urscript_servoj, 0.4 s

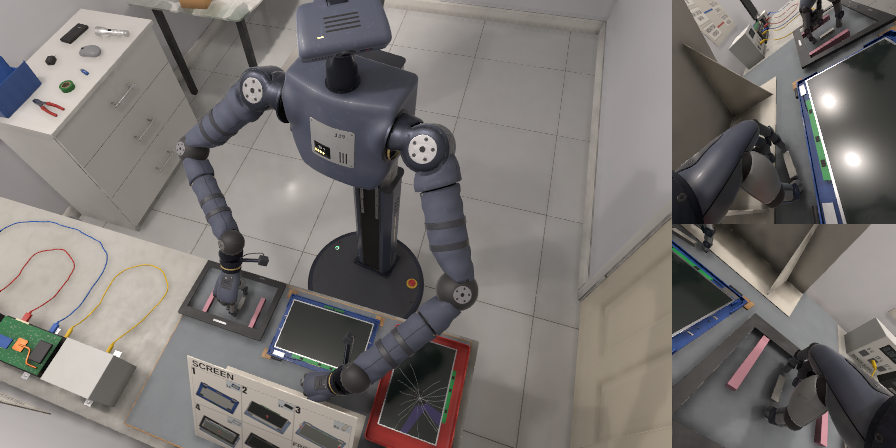R joints 34 45 -74 102 13 -50 61, 477 -168 28, 0 0 -100, 98 22 0, 36, tips 17 12 124, 14 82 125, 6 43 75, -10 40 66, -20 35 60. L joints 43 36 -64 68 86 -43 -49, 566 181 27, 0 -1 -100, -48 88 -1, 35, tips 18 -13 123, 15 -82 125, 6 -43 74, -10 -40 66, -20 -35 61. Torso joints 845. Base. Camera 705 428 1283, -42 -32 -85, -50 86 -8
servoj([0.5847, 0.7911, -1.2902, 1.7836, 0.2289, -0.8801, 1.0709]) # right
rq_move(159) # right
set_thumb([0.017, 0.012, 0.124]) # right
set_index([0.014, 0.082, 0.125]) # right
set_middle([0.006, 0.043, 0.075]) # right
set_ring([-0.010, 0.040, 0.066]) # right
set_little([-0.020, 0.035, 0.060]) # right
servoj([0.7421, 0.6263, -1.1096, 1.1830, 1.4957, -0.7565, -0.8544]) # left
rq_move(161) # left
set_thumb([0.018, -0.013, 0.123]) # left
set_index([0.015, -0.082, 0.125]) # left
set_middle([0.006, -0.043, 0.074]) # left
set_ring([-0.010, -0.040, 0.066]) # left
set_little([-0.020, -0.035, 0.061]) # left
set_torso([0.845])
set_base([0.000, 0.000, 0.0000])

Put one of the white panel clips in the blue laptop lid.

servoj([0.5846, 0.7868, -1.2919, 1.7740, 0.2296, -0.8757, 1.0693]) # right
rq_move(179) # right
set_thumb([0.016, 0.014, 0.124]) # right
set_index([0.015, 0.079, 0.125]) # right
set_little([-0.021, 0.039, 0.059]) # right
servoj([0.7435, 0.6203, -1.1125, 1.1727, 1.4930, -0.7589, -0.8551]) # left
rq_move(183) # left
set_thumb([0.016, -0.017, 0.124]) # left
set_index([0.016, -0.078, 0.125]) # left
set_ring([-0.011, -0.040, 0.066]) # left
set_little([-0.021, -0.039, 0.060]) # left
set_base([0.000, 0.000, -0.0001])
